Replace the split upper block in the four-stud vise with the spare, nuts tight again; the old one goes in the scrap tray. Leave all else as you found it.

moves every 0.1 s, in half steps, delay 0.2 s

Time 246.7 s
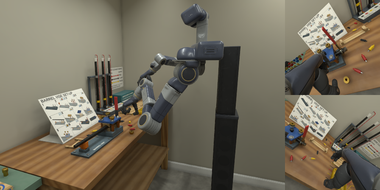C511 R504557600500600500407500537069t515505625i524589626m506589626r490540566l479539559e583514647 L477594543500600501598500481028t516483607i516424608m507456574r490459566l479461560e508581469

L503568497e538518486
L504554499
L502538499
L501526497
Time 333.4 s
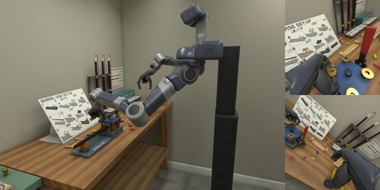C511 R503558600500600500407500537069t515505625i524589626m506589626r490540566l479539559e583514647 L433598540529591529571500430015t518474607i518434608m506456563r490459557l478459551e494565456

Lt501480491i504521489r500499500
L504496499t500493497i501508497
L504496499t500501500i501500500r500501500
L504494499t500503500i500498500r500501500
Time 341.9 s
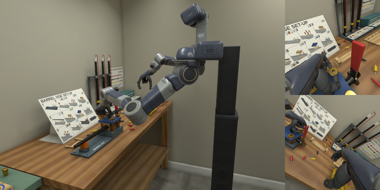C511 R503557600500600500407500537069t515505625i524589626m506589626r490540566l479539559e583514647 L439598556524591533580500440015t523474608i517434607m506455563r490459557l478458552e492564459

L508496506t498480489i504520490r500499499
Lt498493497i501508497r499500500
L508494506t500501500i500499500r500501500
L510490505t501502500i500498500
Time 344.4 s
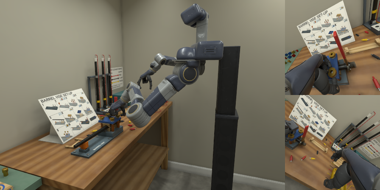C511 R504557600500600500407500537069t515505625i524589626m506589626r490540566l479539559e583514647 L457598549501598521600500493020t517478607i517430608m506457574r490459566l478461560e495568461

Lt500497500
Lt500499500i500501500
Lt501492497i502511496m500500498r500500499l501500499
Lt502482492i504520489m500500497r500500497l501500497
Lt503475488i505525484m500500497
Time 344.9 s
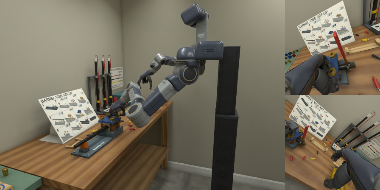C511 R504557600500600500407500537069t515505625i524589626m506589626r490540566l479539559e583514647 L457598549501598521600500493016t517475607i517432608m506457574r490459566l478461560e495568461

L502498499500502500500m500500497r500500497l501500497
L502498499500516500500t503474487i504526483m500500497r500500497l501499497
L501498497500532500500i504526484m500500497
L501500497500540500500m500500497r500500497l500500498
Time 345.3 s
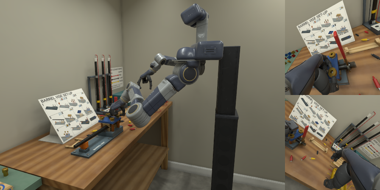C511 R504557600500600500407500537069t515505625i524589626m506589626r490540566l479539559e583514647 L457598549502598520600500491015t517474607i518433608m506456570r490460563l479461556e495567461

L502500499500542500500m500500497l500500498e499484469
L502500499500542500500m500500497r500499497l500500498
L500500500502540499500
L502500499502540499500m500499497r500499498l500499499
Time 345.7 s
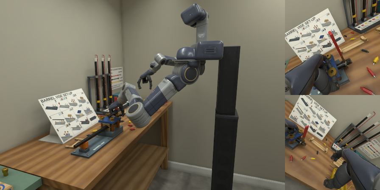C511 R504557600500600500407500537069t515505625i524589626m506589626r490540566l479539559e583514647 L457598549508598519592500462014t519474607i518433608m506456566r490460559l479460553e495565454

L502500499500538500500
L502500499500524500500
Lt500475486i505526483r500499499l500499499
hold
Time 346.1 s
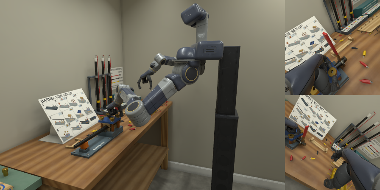C511 R504557600500600500407500537069t515505625i524589626m506589626r490540566l479539559e583514647 L457598549513598516578500437015t520474607i518433608m506455563r490459557l478459552e494562450

hold
L502498499t499486494i502515493
L502496499t501500500i500501500r500501500l500501501
Lt500502500i500499500
L501490497t500503500i500497500e493490498
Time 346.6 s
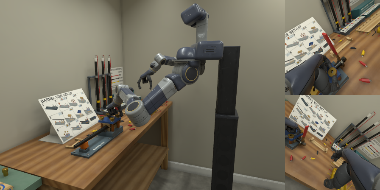C511 R504557600500600500407500537069t515505625i524589626m506589626r490540566l479539559e583514647 L457598549514598516577500436015t519474607i517433608m506455563r490458557l478459551e494562450

L494470495504490499500t500504501i500496500
L482454491508478498500t499507500i499492499m500501503r500501502l501500502
L455466476511464496500t497506499m500500506r500500504l501502503
L428486466515452495500m500500506r500501503l501501505
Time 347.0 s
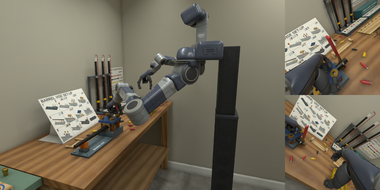C511 R504557600500600500407500537069t515505625i524589626m506589626r490540566l479539559e583514647 L456593549513597519580500441021t519478608i517429608m506455563r490459557l478460552e493561449

L418498461517448493500m500500506r500500506e508512500
L423504463517452493500m500501505l500500503e505508503
L443518472513462496500m500501504r500500504
L467532483508474498500l500500502
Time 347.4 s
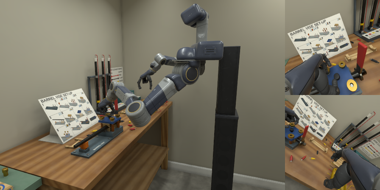C511 R504557600500600500407500537069t515505625i524589626m506589626r490540566l479539559e583514647 L440590542509594534596501472028t516483607i516423608m506456571r491460563l479461557e495562449

L487532492504484501500
L497524499503492501500
L502514499r500500501
hold
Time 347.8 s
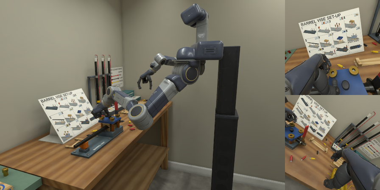C511 R504557600500600500407500537069t515505625i524589626m506589626r490540566l479539559e583514647 L433596540504592540599500489028t516483607i516423608m506457574r490460565l478461559e498566450

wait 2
Lt500495500i500505500
hold
Li500505500
Lt501498500i501505500
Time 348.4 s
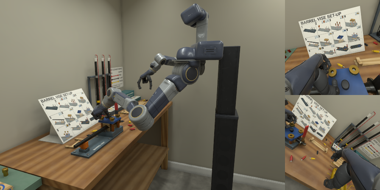C511 R504557600500600500407500537069t515505625i524589626m506589626r490540566l479539559e583514647 L433598540504591540600500490027t516482607i516424608m506457574r491460566l479461559e498567450

Li501505500
Li501505500
Lt499504500i500502500
Lt500495498i501506497r500500499l500500499
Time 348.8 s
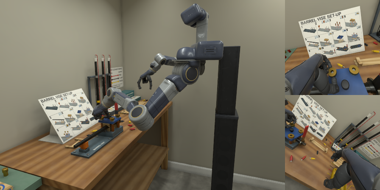C511 R504557600500600500407500537069t515505625i524589626m506589626r490540566l479539559e583514647 L433598540504591540600500490019t517477607i517431608m506457574r491460566l479461559e498567450

Lt501485495i502514493m500500497r500500497l500500498
Lt502475491i504521488l501500497
Lt503476490i505522486m500500497r500500497
Lt503474488i505525485m500500497r500500497l501499498
L503500501500510500500m500500497l501499498
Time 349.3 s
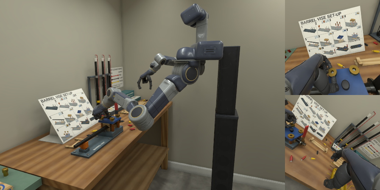C511 R504557600500600500407500537069t515505625i524589626m506589626r490540566l479539559e583514647 L433598540504591540600500490015t517475606i518434607m506457571r491460564l479461557e498567450

L500500500500526500500m500500497r499500497l500500498
L501502502500538500500m500500497l500500498
L501502502500540500500m500500497r500500497l500500498
L501500502500540500500e486478494
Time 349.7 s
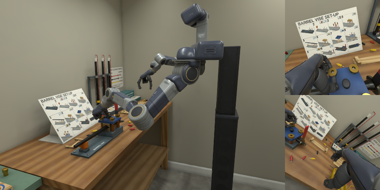C511 R504557600500600500407500537069t515505625i524589626m506589626r490540566l479539559e583514647 L433597539508591540598500481014t518474607i517433608m506457568r490460561l479460555e498566449

L503500503500542500500m500499498r500499498l500499498
L503500503501542502500
L503500503501542502500
L505500503500534500500t499475486m500499498r500499499l500499499
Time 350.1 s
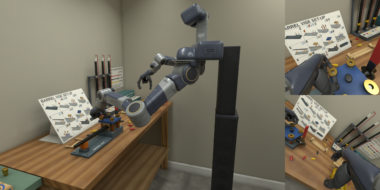C511 R504557600500600500407500537069t515505625i524589626m506589626r490540566l479539559e583514647 L433597539520591535588499452014t520474608i517434608m506457565r490460558l479460552e495562448

hold
L508500504500506500500
Lt497475484r499499499
hold
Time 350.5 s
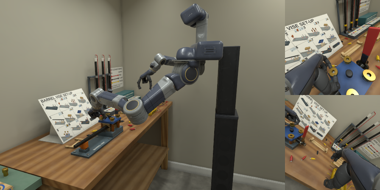C511 R503557600500600500407500537069t515505625i524589626m506589626r490540566l479539559e583514647 L432597539527591531576500435015t521474608i517434608m506455563r490459557l478459551e493560450

Lt498476488i505523486
L508498504t498489495i502512495
Lt500501500i500500501r501500500
L508496504t500502500i500498500
L507494502t500503500i499497500
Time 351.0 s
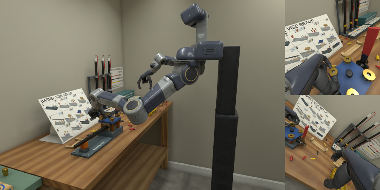C511 R504557600500600500407500537069t515505625i524589626m506589626r490540566l479539559e583514647 L432597539527591531575500434015t521474608i517434608m506455562r490458556l478458551e493560450

L510478499500492500500t500504500i500496499e497490490
L513460494500480500500t498508499i499491499m500501504r500501502l500501501e501486477
L529464485498462501500t496506499i499493499m500501506r500502506l501502505
L552480478497444499500t496503499m500500506r499501505l500501504
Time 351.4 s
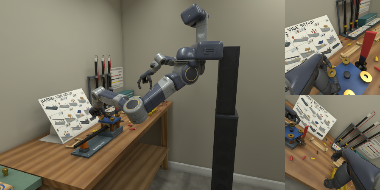C511 R504557600500600500407500537069t515505625i524589626m506589626r490540566l479539559e583514647 L434594540526591532578500437021t521478608i517430608m506455562r491458556l478458551e492559449

L568494475500434500500i500499500m500500506l500501503
L570500476500432500500m500500506r500500502l501502503
L555512481502444499500r500500502l501502503
L532528488500464500500r500500502
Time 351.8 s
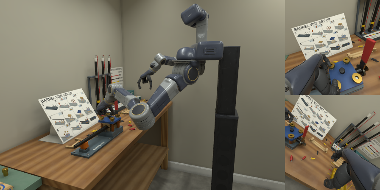C511 R504557600500600500407500537069t515505625i524589626m506589626r490540566l479539559e583514647 L444591535510592539597500475028t517483607i516424607m506456570r490459561l478460555e500563441

L517534495500480500500r500500502
L508530498500490500500r500500502l500500501
L503518497r500500502
L501506497l500499501
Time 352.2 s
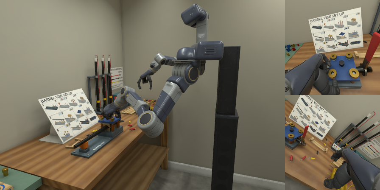C511 R504557600500600500407500537069t515505625i524589626m506589626r490540566l479539559e583514647 L450596533500591541600500500028t517483607i516424607m506456574r490460564l479462558e508572442

L502500499
hold
Lt499499499i500502500
Lt500494499i500505500
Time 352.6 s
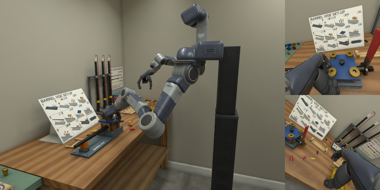C511 R504557600500600500407500537069t515505625i524589626m506589626r490540566l479539559e583514647 L450598533500591541600500500028t517483607i516424607m506456574r490460566l479461559e509573443

hold
L501498497500498500500i501505500
Li500505500
L502500499500500500500i500505500
Lt500504500i501505500
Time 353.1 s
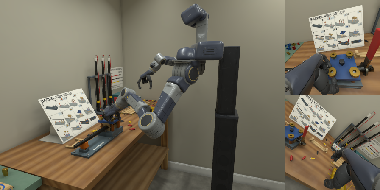C511 R504557600500600500407500537069t515505625i524589626m506589626r490540566l479539559e583514647 L450598533500591541600500501020t517477606i517429607m506456574r490460566l479461559e509573443

Lt500501500i500501500
Lt500493498i501507497m500501499r500500499l500500499
Lt502482495i503515492m500500497r500500497l500500497
Lt503475490i505522487l501500497
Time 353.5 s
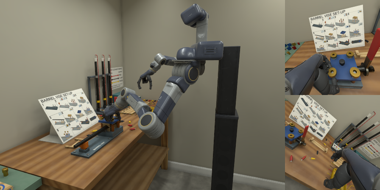C511 R504557600500600500407500537069t515505625i524589626m506589626r490540566l479539559e583514647 L450598533500591541600500501019t517478606i517433608m506456574r490460566l479461559e509573443

Li505522486m500500497r500500497
Lt502479492i504521489m500500497r500500497l501499498
L502498499500512500500t502479491i504522488m500500497l501499498e494486487
L500500500500530500500t502477489i505524485m500500497r500500497l500500498
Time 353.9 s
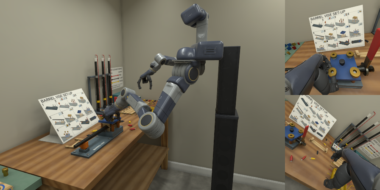C511 R504557600500600500407500537069t515505625i524589626m506589626r490540566l479539559e583514647 L450598533500591541600500501015t517474606i517433608m506456570r490460562l479461556e509573443

L501500502500540500500t501475487i504525483m500500497l500500498
L501500504500542500500i503524484m500500497r500499497l500500498
L503500503500542500500m500500497l500499498
L503500503501542502500i505524485e482466483
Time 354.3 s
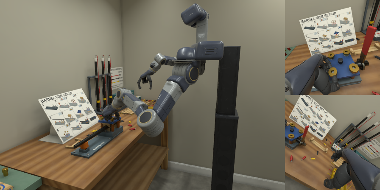C511 R504557600500600500407500537069t515505625i524589626m506589626r490540566l479539559e583514647 L450598532509591540598499479014t520474607i518434608m506456566r490460559l479460553e508569439

L503500503501542502500t498475485m500499498r499499498l500499499
L506500505500544500500
L506498505500532500500
hold
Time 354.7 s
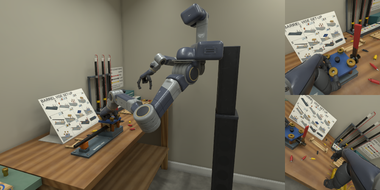C511 R503557600500600500407500537069t515505625i524589626m506589626r490540566l479539559e583514647 L450598532520591535587500451014t525474608i517434607m506455563r490458557l478459552e504563435

L508498504500506500500t493474484r500499499l500499499
hold
hold
L508496504t495478488i504520489
Lt497491496i502509497
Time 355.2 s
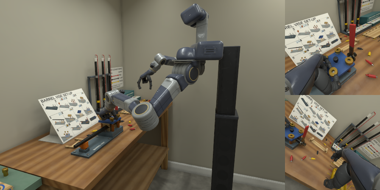C511 R504557600500600500407500537069t515505625i524589626m506589626r490540566l479539559e583514647 L450598532523591533582500443014t525474608i517434607m506455563r490457556l478458550e503561435

L508494504t500501500i500499500
L506490506500502500500t500502500i500498500
L502470512500492500500t500504500i499497500
L493454519500478500500t500504499i500497499
L480464544500462500500t496508500i499492500m500501505r500500503l500502503
L470486570500452500500t494506499m500502507r500501503e450494568
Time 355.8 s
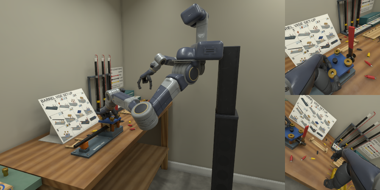C511 R504557600500600500407500537069t515505625i524589626m506589626r490540566l479539559e583514647 L450595534522591534583500444018t525476608i517432608m506455563r490457555l478458550e502560435

L463496581500450500500t493503499m500502508r500502507l501502506e447496586
L464502578500452500500m500500506r500501503l501501503e455500592
L474516558501462502500m500499504r500500502
L486530536501472502500r500500502l500500502
